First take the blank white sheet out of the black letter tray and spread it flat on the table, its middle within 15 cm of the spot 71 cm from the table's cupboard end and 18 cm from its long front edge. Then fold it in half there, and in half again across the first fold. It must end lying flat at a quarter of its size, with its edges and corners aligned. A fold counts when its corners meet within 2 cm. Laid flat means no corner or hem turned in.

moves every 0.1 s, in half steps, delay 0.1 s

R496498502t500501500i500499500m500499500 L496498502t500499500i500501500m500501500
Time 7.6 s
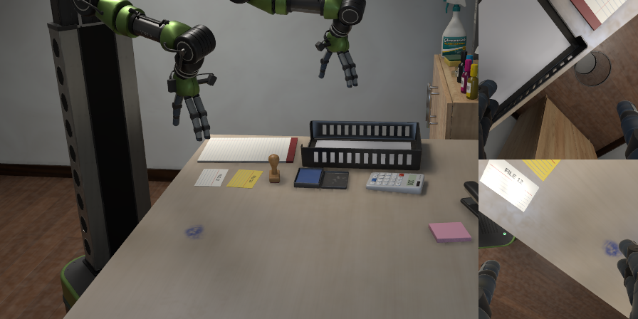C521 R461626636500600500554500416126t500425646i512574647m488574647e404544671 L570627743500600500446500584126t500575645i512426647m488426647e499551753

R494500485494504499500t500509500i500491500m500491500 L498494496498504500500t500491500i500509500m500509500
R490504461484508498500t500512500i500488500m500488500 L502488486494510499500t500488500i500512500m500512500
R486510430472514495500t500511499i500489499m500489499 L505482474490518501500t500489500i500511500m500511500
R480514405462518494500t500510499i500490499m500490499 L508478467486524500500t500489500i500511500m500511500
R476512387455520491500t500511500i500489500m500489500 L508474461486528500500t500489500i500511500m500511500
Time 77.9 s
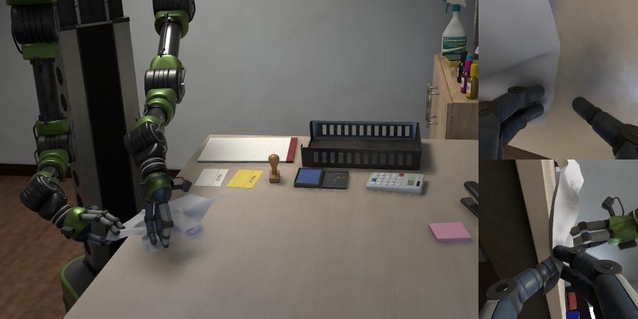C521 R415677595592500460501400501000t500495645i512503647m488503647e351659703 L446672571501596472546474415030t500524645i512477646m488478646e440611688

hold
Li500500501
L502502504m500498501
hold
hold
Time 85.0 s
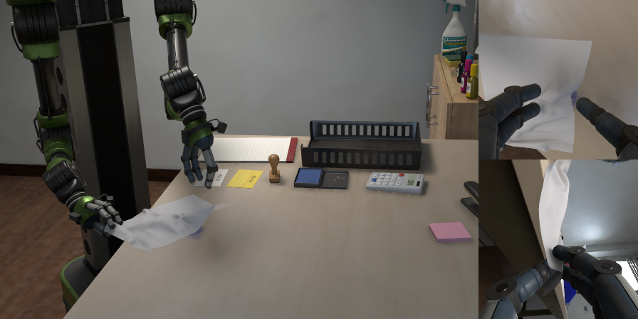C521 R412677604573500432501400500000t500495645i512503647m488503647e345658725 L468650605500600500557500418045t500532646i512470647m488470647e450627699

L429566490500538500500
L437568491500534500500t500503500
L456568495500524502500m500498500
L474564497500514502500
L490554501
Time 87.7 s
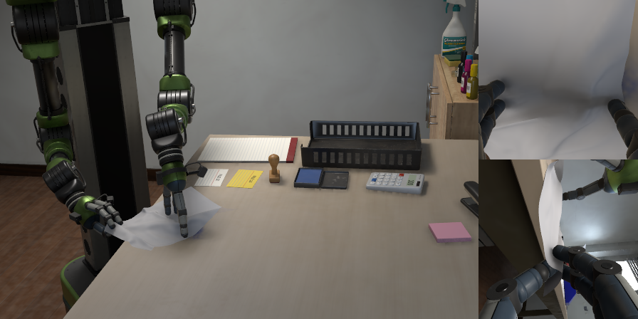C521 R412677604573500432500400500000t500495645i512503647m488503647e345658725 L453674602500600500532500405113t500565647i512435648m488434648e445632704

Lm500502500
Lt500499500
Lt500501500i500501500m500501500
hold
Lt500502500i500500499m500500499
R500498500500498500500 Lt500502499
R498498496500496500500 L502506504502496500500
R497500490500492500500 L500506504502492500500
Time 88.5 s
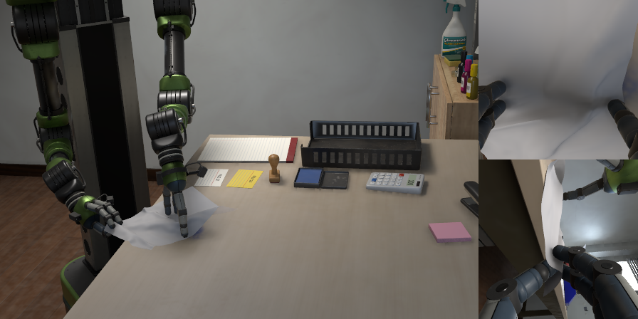C521 R412677604574500432500400500000t500495645i512503647m488503647e345658725 L453675602500600499532500405113t500565646i512436646m488434647e445632704

R496500483500490500500 L498504504502486500500i500501501
R495500475500484500500 L497504506502480500500
R494498467500480500500 L495504506502474500500t500499500
R494498461500476500500 L493504505502470500500m500501500
R495498455500472500500 L493504505502466500500t500499500
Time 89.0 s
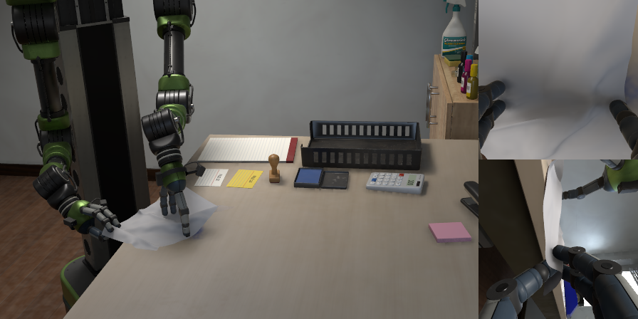C521 R411677599580500440500400500000t500495645i512503647m488503647e348659718 L452675602500600500543500410115t500567646i512435647m488434646e444632704

R497498451500470500500 L491504505502464500500
R500498450500468500500 L491504505500462500500
R504498448500468500500 L491504505500460500500
R506496450500468502500 L491504505500460500500
R509496453500470502500 L491504505502464500500
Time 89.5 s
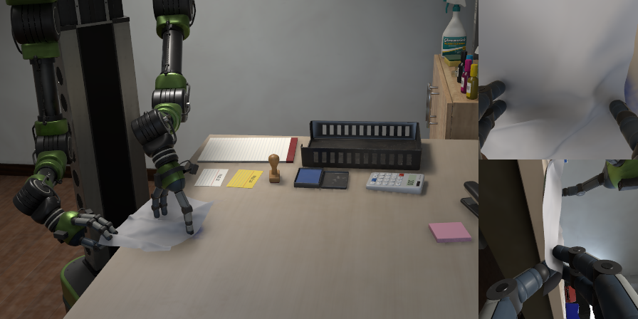C521 R411677589592500460500400500000t500495645i512502647m488503647e351658699 L450675602499600500565500424115t500566645i512435647m488435646e441630702

R509496457500474502500 L492504503502466500500
R510498463500476500500 L494504503500470500500
R510498469500480500500 L496504504500474500500
R509498477500484500500m500487493 L498504504500480500500
R506498485500490502500 L498504504502486500500
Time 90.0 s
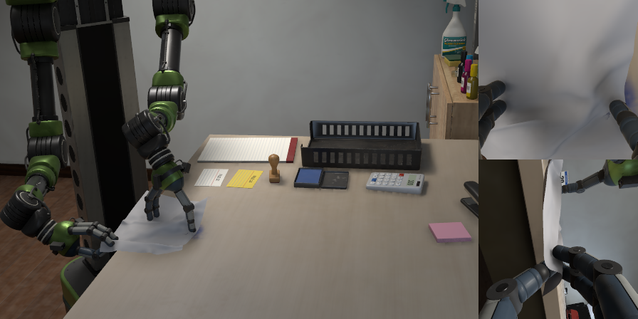C521 R414677580597500478500400500000t500495645i512503647m488503647e352654680 L449675602499600500580500440114t500566645i512435647m488435646e439627699

R505498492500494502500 L497496506502490500500
L499482506
L499462506i500501500
R500498502 L500440502t500504500i500495500m500496500
L503422508500502500500
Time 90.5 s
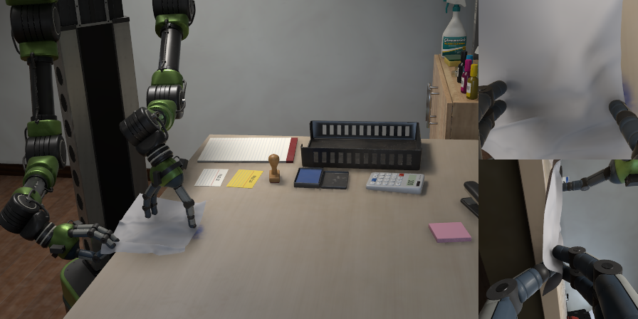C521 R414677579598500481500400500000t500495645i512502647m488503647e353652675 L448671602499600500584501445114t500566646i512436647m488435646e439626698

L510408515500506500500
L521414532500512500500
L533432550500518500500
L536456556500522500500
L536472554500520500500
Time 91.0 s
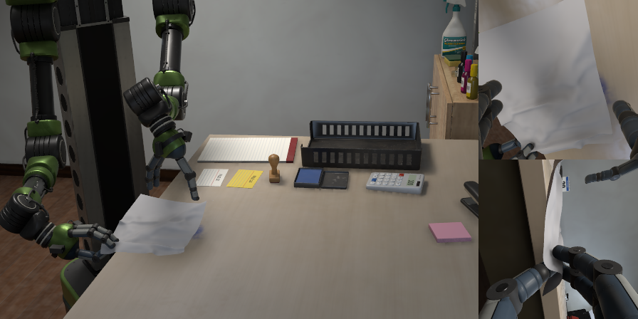C521 R414677579598500481501400500000t500495645i512502647m488503647e353652675 L452655608499600500579500439122t500570645i512431647m488431646e440627699

L526482539500514500500
hold
L505496509
hold
hold
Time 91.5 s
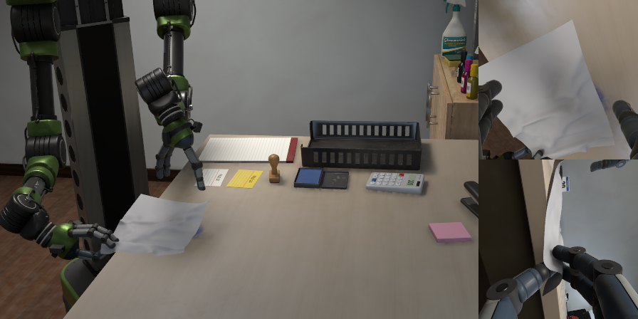C521 R414677579598500481501400500000t500495645i512502647m488503647e353652675 L456652614499600500574500433122t500570645i512431647m488431646e443633704

hold
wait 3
L501504508494496503500t500492500i500508500m500509500
L502508516489492509500t500488500i500511500m500513500
L504516523483486512500t500488500i500511500m500512500
L503518527480484516500t500489500i500510500m500512500
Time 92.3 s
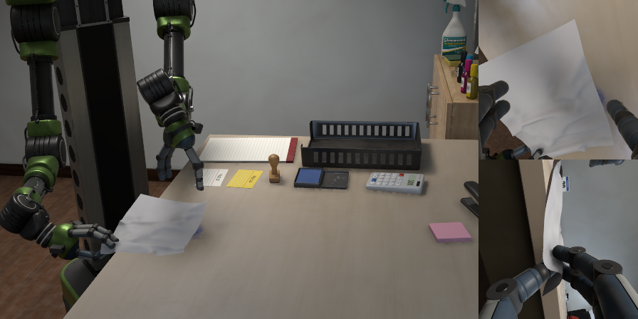C521 R414677579598500481501400500000t500495645i512502647m488503647e353652675 L456653615497600496576500435103t500561646i512440647m488441646e443634706

L503522528476480517500t500489500i500511500m500513500
L503524530473478521500t500489500i500511500m500512500
L504526533473476521500t500489500i500511500m500510500
L504526535473478523500t500496500i500509500m500505500
L504526535471478523500t500495500i500504500m500504500
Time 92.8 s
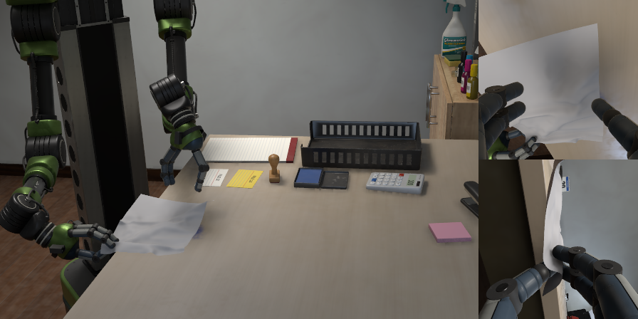C521 R414677579598500481501400500000t500495645i512502647m488503647e353652675 L456658620485596476585500448071t500545646i512456647m488457646e445643718

L504526533471476523500t500498500i500500499m500501500
L502526532471476521500t500493499i500503499m500505500
L502526532473478521500t500498500i500502500m500502500
L503528530476480519500m500501500
L503530527478482518500t500502500m500499500
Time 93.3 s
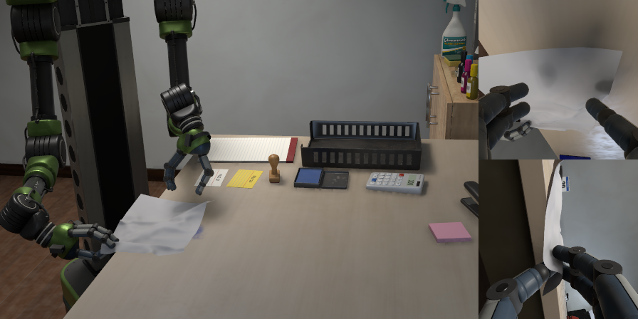C521 R414677579598500481501400500000t500495645i512502647m488503647e353652675 L456664626477586454592505462062t500540645i512460646m488461646e446652734

L502538520485486512500
L500544514489490509500m500499500
L501544510493494505500
L499536506
L500522504
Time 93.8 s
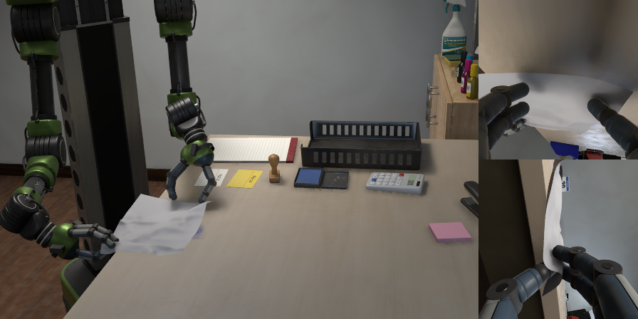C521 R414677579598500481501400500000t500495645i512502647m488503647e353652675 L457672629475579444595509470064t500541645i512460647m488461646e445656746

hold
hold
hold
L500504502500500498500
R502498502498500500500 L500506502500500496500
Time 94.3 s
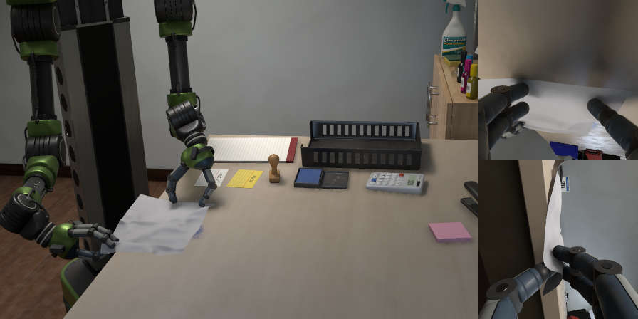C521 R414677579598500481501400500000t500495645i512502647m488503647e353652675 L457674629475578443595509470064t500541645i512460647m488461646e445656748

R502494502494500499500
R502488504490500501500
R502482504484502502500
R502478504479502506500
R502474504473502505500
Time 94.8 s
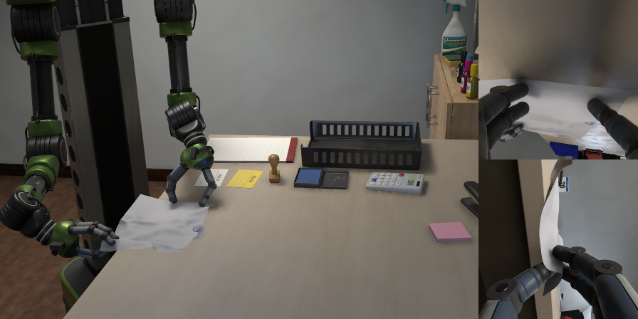C521 R414675579598500481501400507000t500495645i512502647m488503647e353653677 L457674629475578443595508470064t500541645i512460646m488461646e445656748

R501470506469502507500
R501466508463502508500
R501460508459504507500
R503458512455502509500
R504456515453502509500
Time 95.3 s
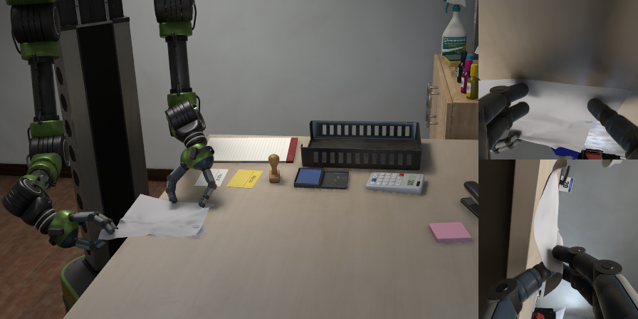C521 R415669580598500479507405532000t500495645i512502647m488503647e353655683 L457674629475578443595508470064t500541645i512460646m488461646e445656748

R504456517453500511500
R504456517453500511500
R504458521453500509500
R505458523453500509500
R505460525453500509500 Lt500500501
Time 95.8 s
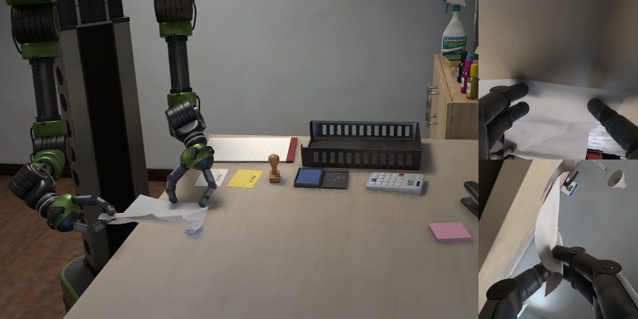C521 R415660584598500479513423563000t500495645i512502647m488503647e352657690 L457674629475578443595508470064t500541645i512460646m488461646e445656748

R505460527453500511500
R505464529453500511500
R507466531453500509500
R509468531453500509500 L500506502500502498500i500501501
R508470533453500509500
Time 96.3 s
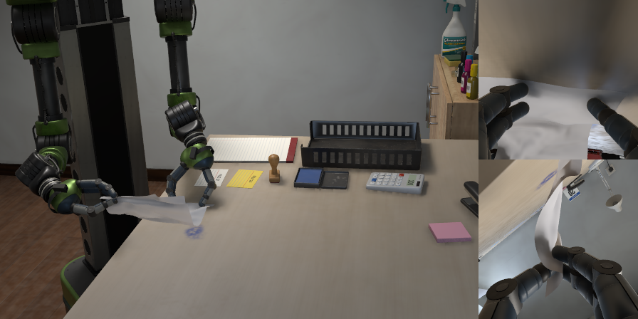C521 R417652589598500479518451585000t500495645i512502647m488503647e352658699 L457674629476578443595507470064t500541646i512460646m488461646e445656748

R508470535451500509500
R508472537453500509500 Lt500500499
R508476537453500509500
R508480537455500509500
R508484535459502509500 Li500501500
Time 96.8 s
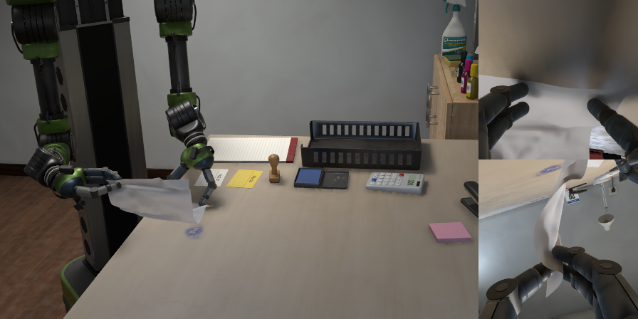C521 R418646597598500479520485597000t500495645i512502647m488503647e350659707 L457674629475578443595508469064t500541645i512460647m488461646e445656748

R506486533463502508500
R507488529467500506500 Li500502500
R505490525471500505500
R504492521477500504500
R502494516482500502500
